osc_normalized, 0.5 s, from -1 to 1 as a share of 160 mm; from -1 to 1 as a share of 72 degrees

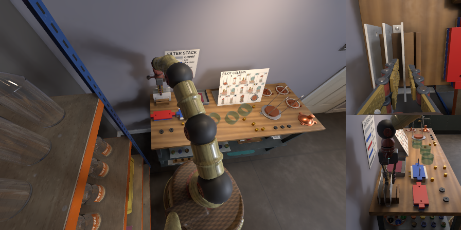R 802 8 129, -1 0 -100, -98 22 1, 17. Base. Camera 49 168 925, 52 -19 -83, -34 -94 0

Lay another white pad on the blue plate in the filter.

[-0.003, -0.001, -0.008, 0.000, 0.000, 0.000, 1.00, 0.000, 0.000, 0.000]
